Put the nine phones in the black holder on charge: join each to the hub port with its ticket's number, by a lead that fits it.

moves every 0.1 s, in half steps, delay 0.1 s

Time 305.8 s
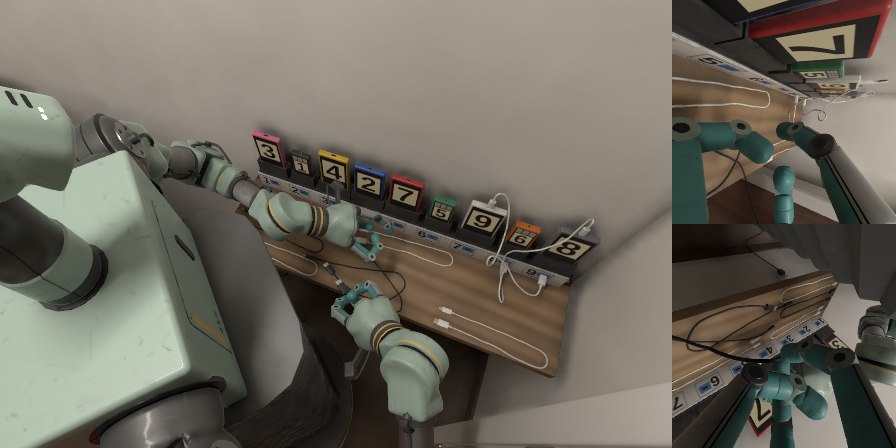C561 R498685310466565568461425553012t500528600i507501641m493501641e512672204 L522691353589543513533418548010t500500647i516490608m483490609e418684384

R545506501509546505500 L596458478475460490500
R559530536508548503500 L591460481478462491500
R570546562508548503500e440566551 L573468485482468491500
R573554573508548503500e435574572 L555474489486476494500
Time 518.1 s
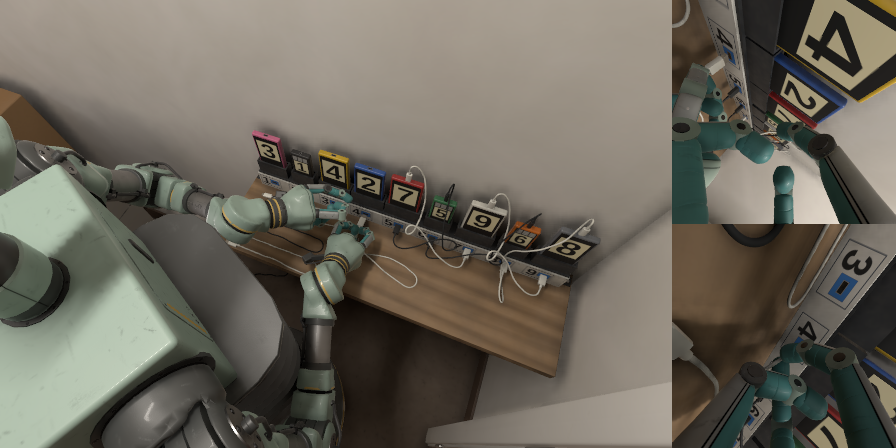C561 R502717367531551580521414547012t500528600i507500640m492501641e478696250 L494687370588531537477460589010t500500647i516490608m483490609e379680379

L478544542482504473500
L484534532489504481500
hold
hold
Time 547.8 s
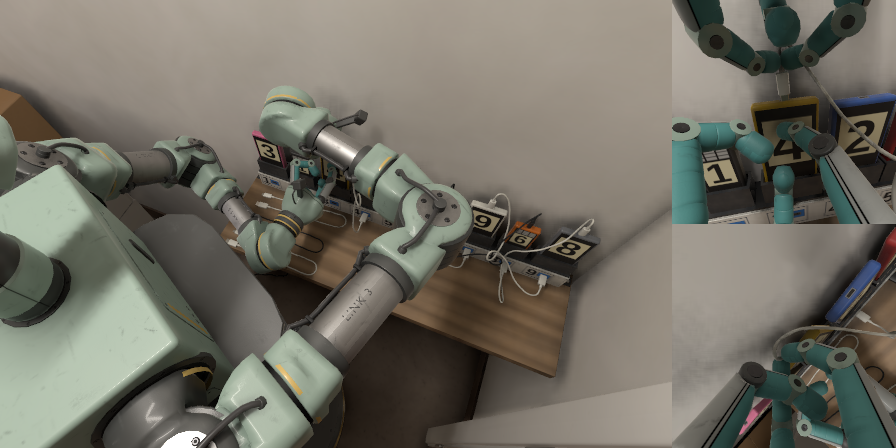C561 R490665392525584549471555422012t500527599i508501641m493501640e525615314 L487681387550500586578458454010t500500647i516490608m483490609e410672387

R498512496
R498514496
R498516496t500500499
R497518495
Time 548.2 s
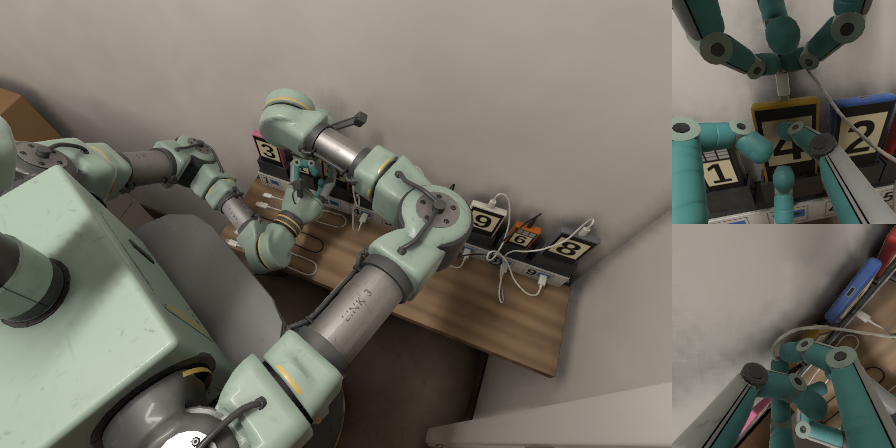C561 R490666392525583549471555422012t500527599i508498639m493498639e525616313 L487681387550500586578458455010t500500647i516490608m483490609e410672387

Ri489503496m509503497
R498516496m509504498
Rt500500501i489505497m509505498
hold
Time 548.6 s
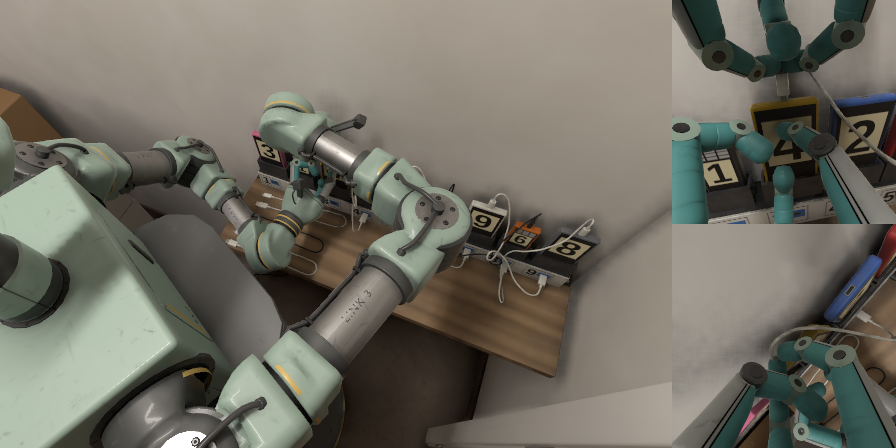C561 R490666392525583550471556422013t500527598i508497638m493496638e525617313 L487681388550500587578458455010t500500647i516490608m483490609e410672387

hold
R498516496
R497518495
R497520495
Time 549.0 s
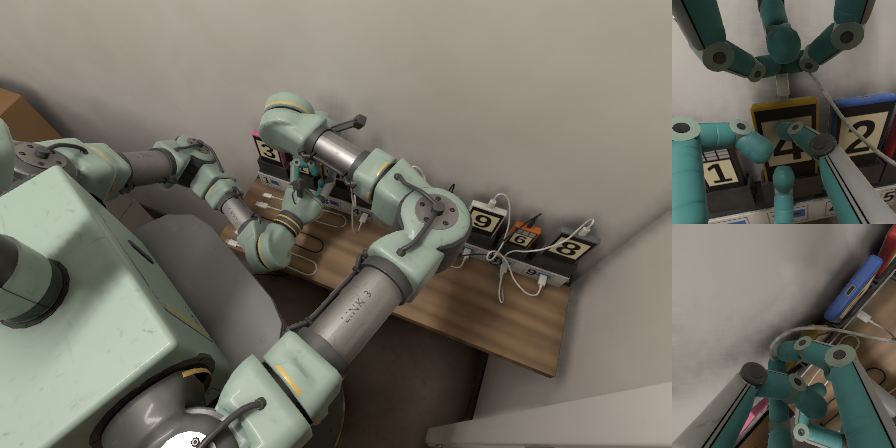C561 R490667392525583550471556422013t500527599i508496638m493496637e525617313 L487681388550500587578458455010t500500647i516490608m483490609e410672387

R499522494 Lt500505503
hold
hold
hold
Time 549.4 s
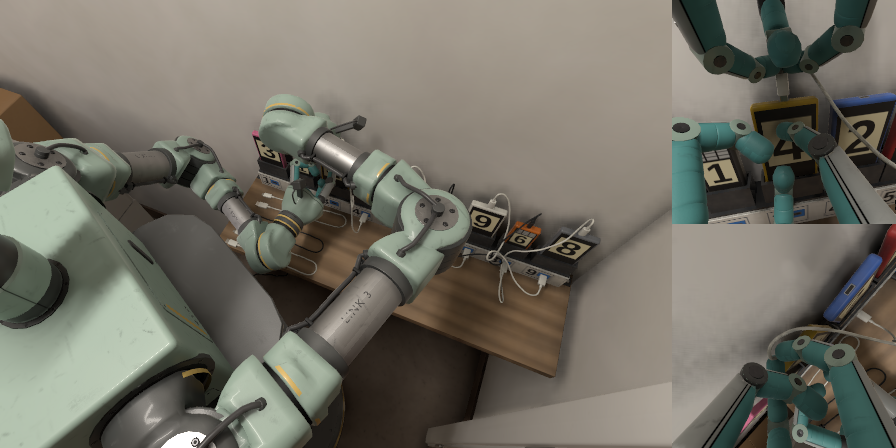C561 R490667392525583550471556422015t500527599i508494637m493494637e525617313 L487681387550500587578458455010t500500647i516490608m483490609e410672387

R498516496
R498514496t500500501
R499510498
R499506498t500501502
R499500498t500501501
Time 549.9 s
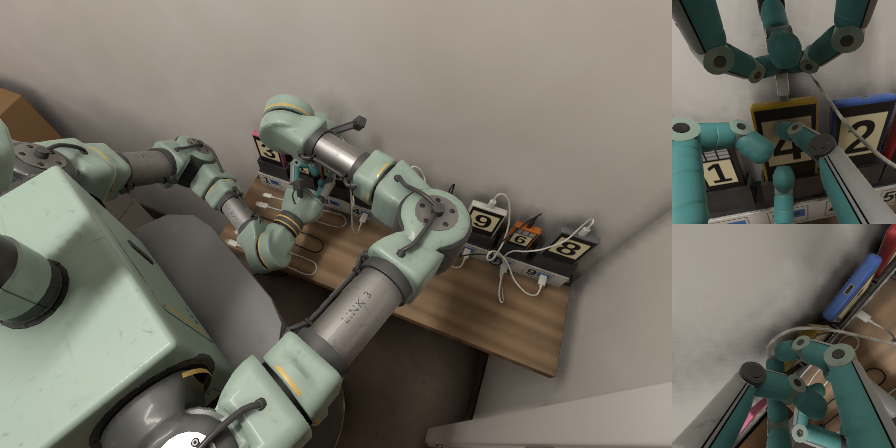C561 R490667392525583550471556422015t500527600i508495637m493494637e525617313 L487681387550500587578458455010t500500647i516490608m483490609e410672387

R499496498t500500498 Lt500506503
R500492500
R500490500
R500488500
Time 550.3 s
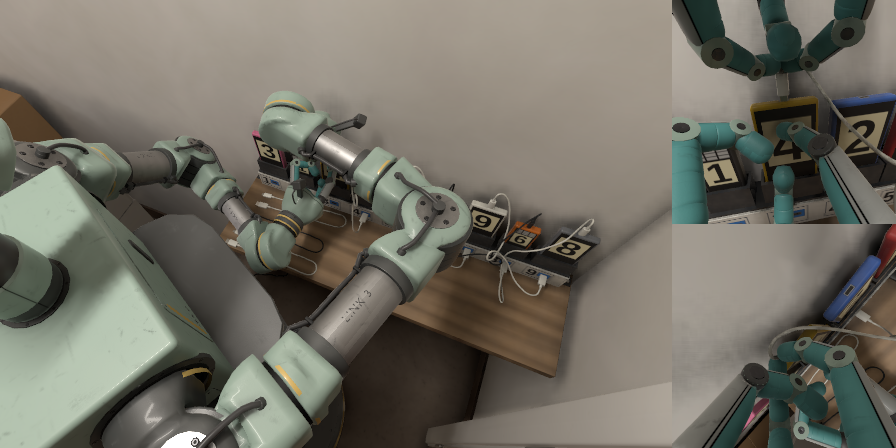C561 R490666392525583549471555422013t500528599i508498639m493498639e525616313 L487681388550500587578458455010t500500647i516490608m483490609e410672387

R500486500
R500488500t500500501
R502488499i489500494m510500495
R501492497t500500502i489498494
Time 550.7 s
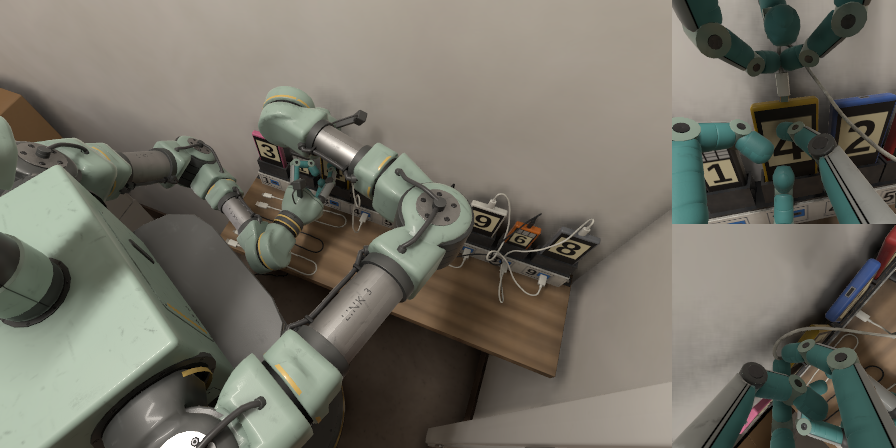C561 R490664392525584549471555421012t500528599i508502641m493502640e525614314 L487681388550500586578458455010t500500647i516490608m483490609e410672387

Rt500500502
hold
Rt500500498i488498493m511499494
hold
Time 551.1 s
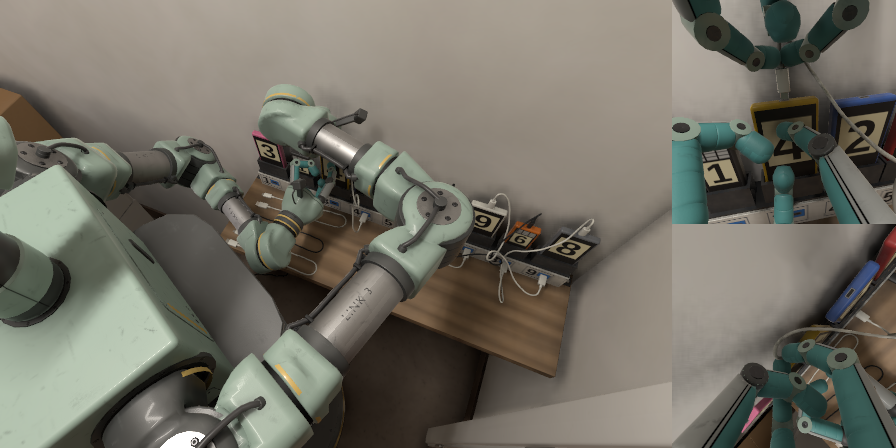C561 R490664392525584549471555421012t500528601i508502641m493501640e525614314 L487681388550500586578458455010t500500647i516490608m483490609e410672387

hold
R500498500 Lt500506503
R501500502
R502500504
R502502504
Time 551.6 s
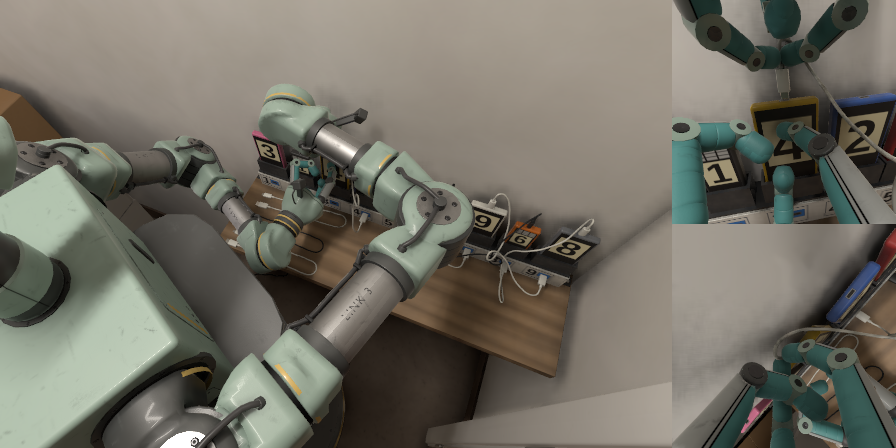C561 R490664392525584549471555421012t500528599i508502641m493501640e525614314 L487681388550500586578458455010t500500647i516490608m483490609e410672387

hold
hold
hold
hold
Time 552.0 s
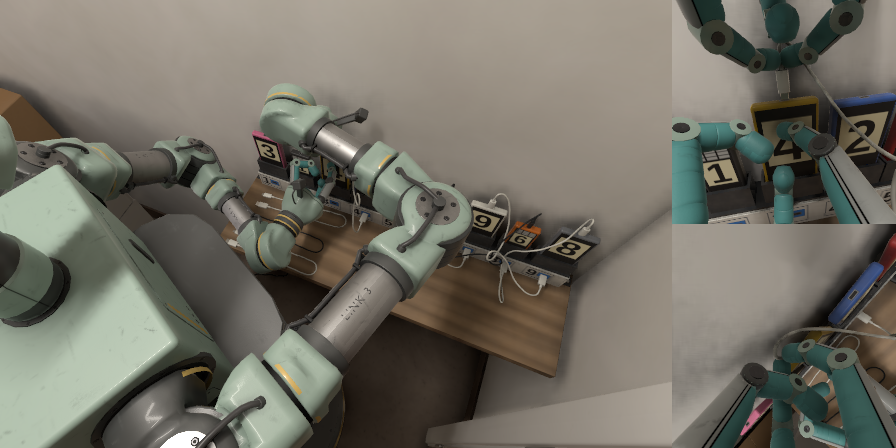C561 R490664393525584549471555422012t500528599i508502641m493501640e524614314 L487681388550500586578458455010t500500647i516490608m483490609e410672387

R499500498
R499502498
R499504498
R501506497
R500508496
R500512496
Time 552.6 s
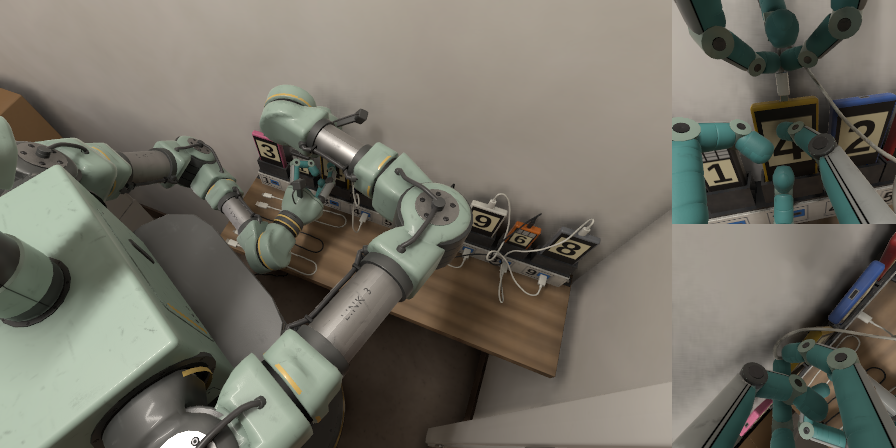C561 R490665393525583549471555422012t500528599i508501641m493501640e524615314 L487681388550500586578458455010t500500647i516490608m483490609e410672387

R500514496 Lt500506502
R500516496e497522499
R500516496t500500502
R497516495t500500499i488502495m511503496
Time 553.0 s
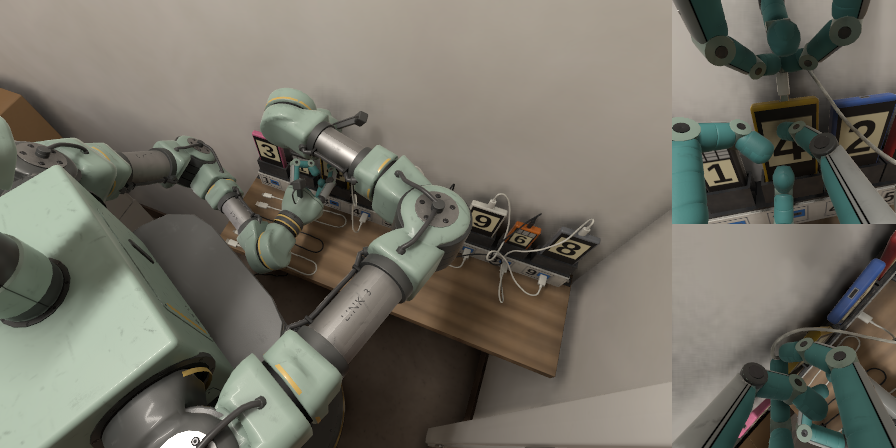C561 R490666393525583549471555422013t500528599i508498639m493497638e524617313 L487681388550500587578458455010t500501646i516490608m483490609e410672387

Ri488504496m510505497 Lt500505503
hold
Lt500504503
Rt500500501
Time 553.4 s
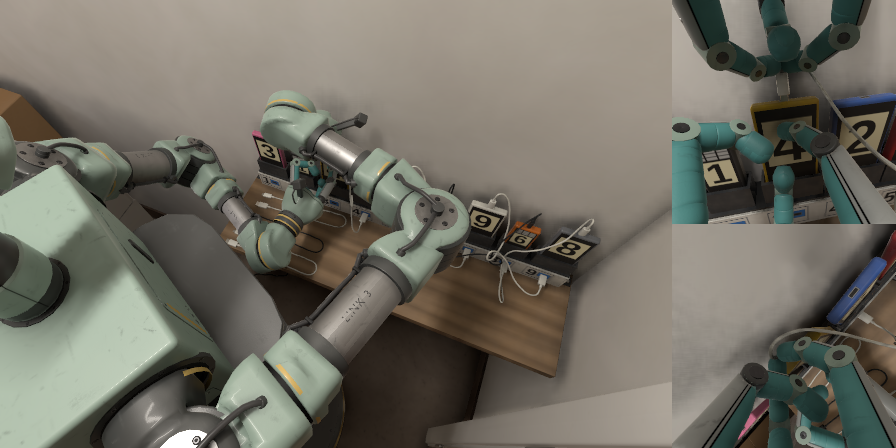C561 R490667393525583550471556422013t500528598i508497638m493496638e524618313 L487681388550500587578458455010t500500646i516490608m483490609e410672387

hold
R500512496
hold
hold
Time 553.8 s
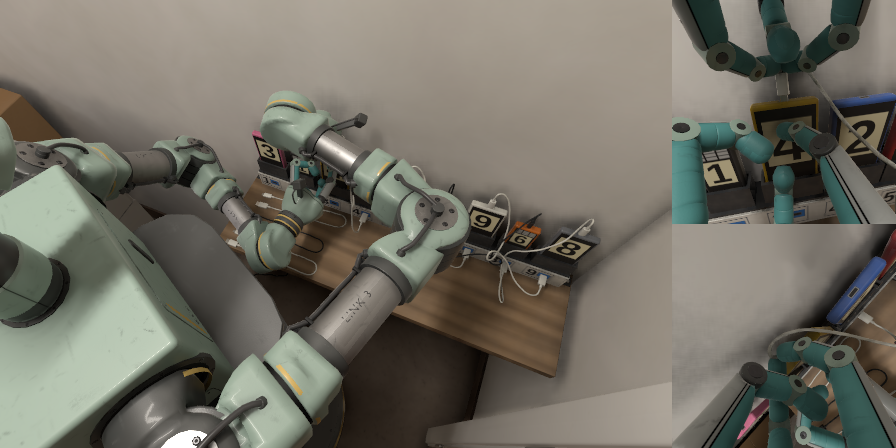C561 R490667393525583550471556422013t500528599i508496638m493496638e524618313 L487681388550500587578458455010t500500646i516490608m483490609e410672387

R499514494
R499516494
R499518494
R497520495 Lt500504503
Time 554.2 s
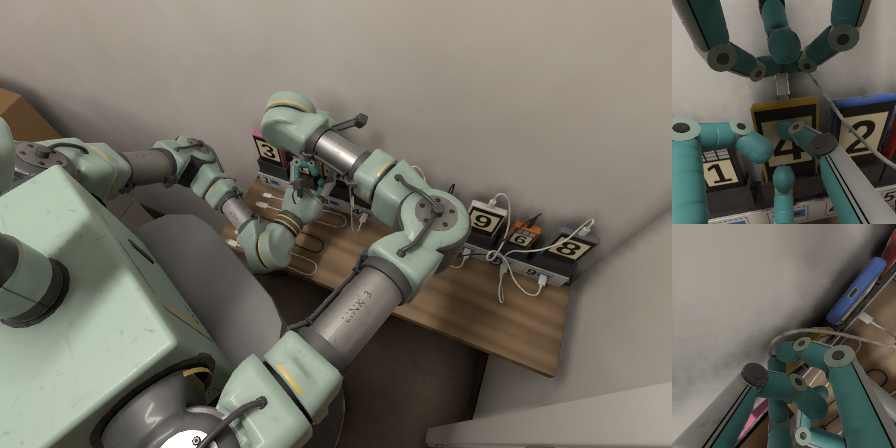C561 R490667393525583550471556422014t500528599i508496638m493495637e524618313 L487681388550500586578458455010t500500646i516490608m483490609e410672387

hold
hold
Rt500500501
Ri490506498
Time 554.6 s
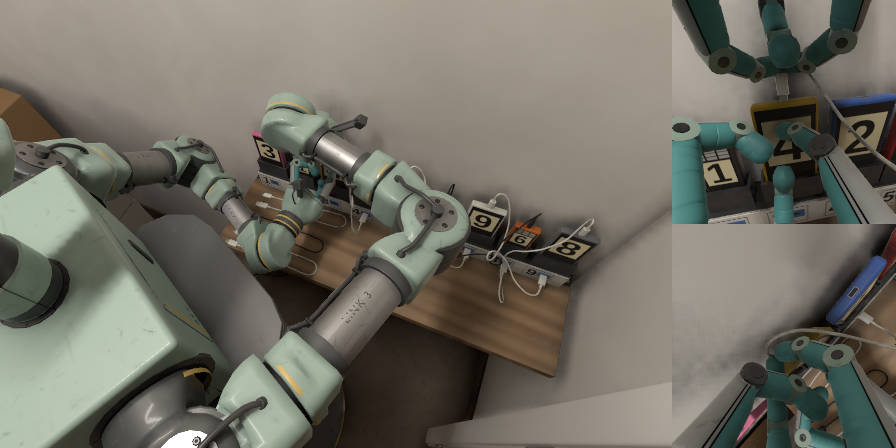C561 R490667393525583550471556422015t500528599i508494637m493494637e524618313 L487681387550500586578458455010t500499647i516490608m483490609e410672387

Rt500500502
Rm507506499
R499516494
R498518492 Lt500505503
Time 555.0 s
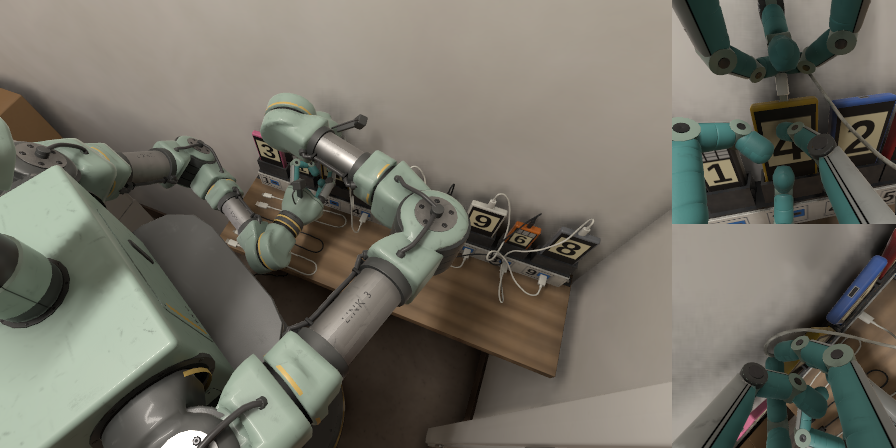C561 R490668393525583550471556422016t500528601i508493637m493493637e524618313 L487681387550500586578458455010t500499647i516490608m483490609e410672387

R498520492
R497524493
R497526493 Lt500506503
R497526493
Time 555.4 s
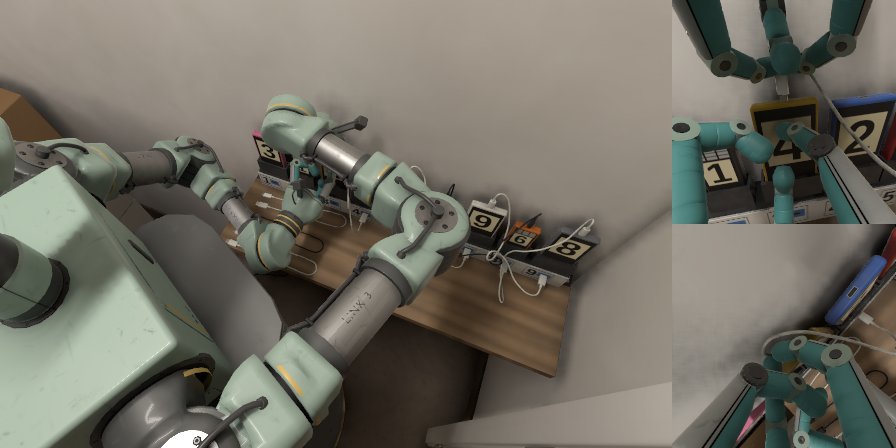C561 R490668393526583550471556422018t500528601i507491636m493491636e524619313 L487681387550500586578458455010t500499647i516490608m483490609e410672387

R497520493
R497512495
R498502496
R499494498
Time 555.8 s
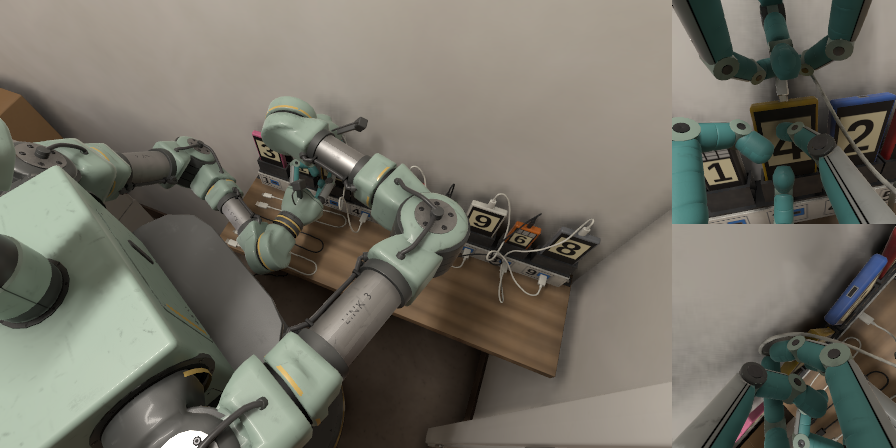C561 R490669393525583550471556422018t500528601i507491636m492490636e524619313 L487681387550500586578458455010t500499647i516490608m483490609e410672387

R499490498
R499490498 Lt500506503
R499492498
Lt500507503
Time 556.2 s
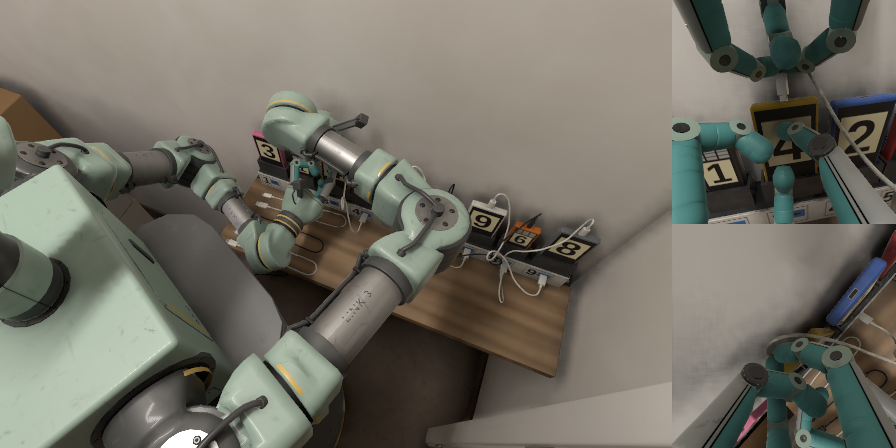C561 R491667393525583549471555422013t500528601i506496638m492495638e524617313 L487681387550500586578458455010t500500647i516490608m483490609e410672387

Rt500500498
Ri491504497
Rt500500499i492505497m507504498 Lt500506503
Rt500500501i492505498
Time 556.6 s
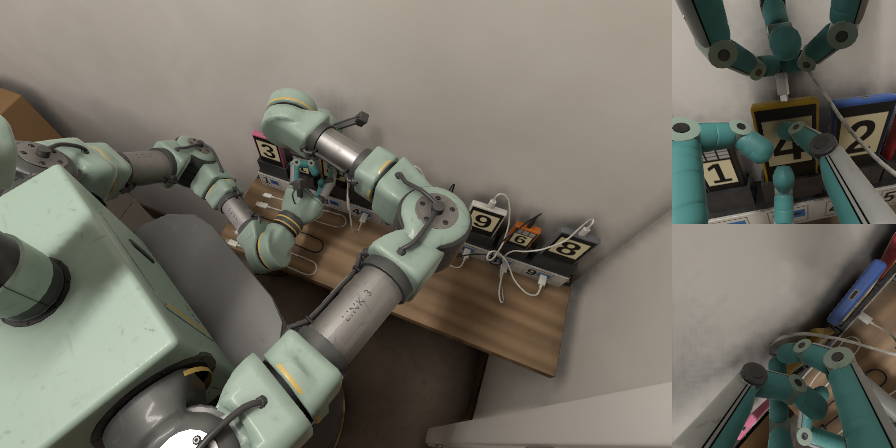C561 R491666393525583549471555422012t500528599i506498639m492497639e524617313 L487681388550500587578458455010t500500646i516490608m483490609e410672387

R498500496t500500502i492505498m507504499
R498498496i492505498m507504499
R498496496
R498492496
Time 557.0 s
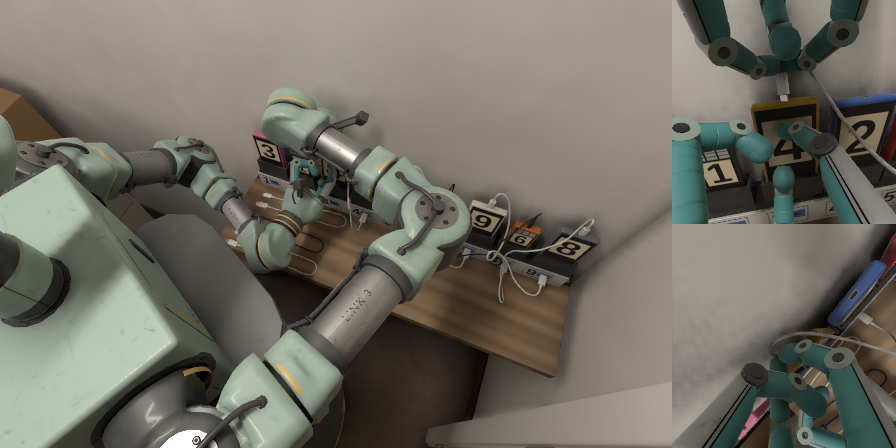C561 R491666393525583549471555422012t500528601i506500640m492499640e524617313 L487681388550500587578458455010t500500646i516490608m483490609e410672387

R498488496
R498486496 Lt500505503
R498484496
R499488498t500500499i493501497m507502498
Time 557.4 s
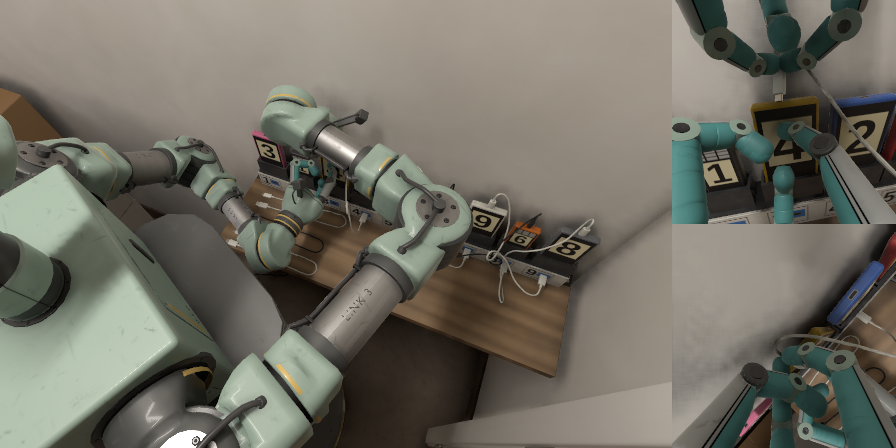C561 R490664393525584549471555421012t500528601i505504641m492502641e524615314 L487681388550500587578458455010t500500646i516490608m483490609e410672387

Ri493502497m506503498
Ri493503497m506503498
Rt500500501m506503498
Rt500500502i493501497
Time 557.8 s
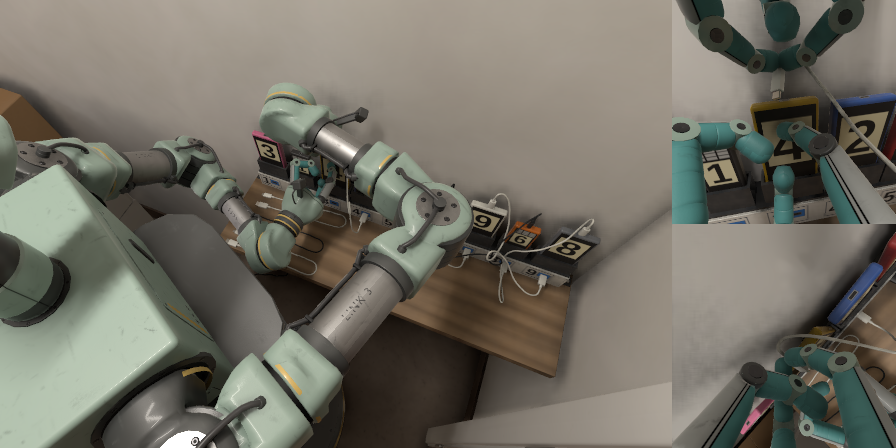C561 R490664393525584549471555421015t500528601i505508642m492505642e524615314 L487681388550500586578458455010t500500646i516490608m483490609e410672387

Rt500500501i493501497m507503498
hold
hold
hold
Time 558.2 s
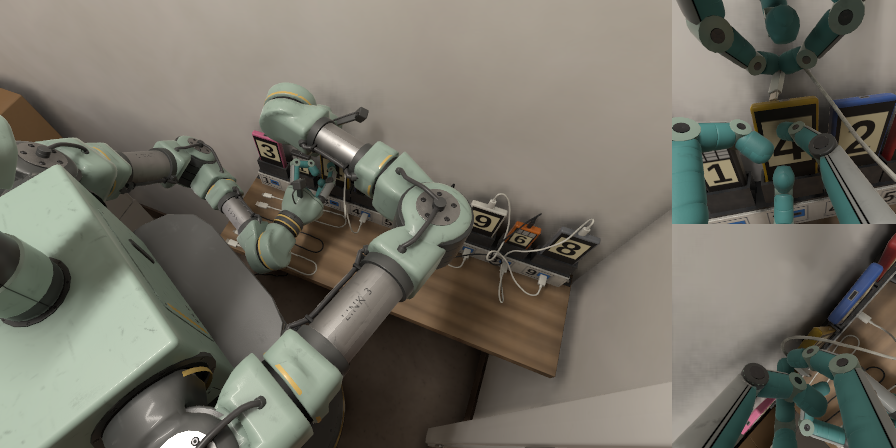C561 R490664393525584549471555421017t500528602i504510642m492507643e524615314 L487681388550500586578458455010t500500646i516490608m483490609e410672387

Re499518498
Re493544499
R499498498e486574498
Re479590497 Lt500504502
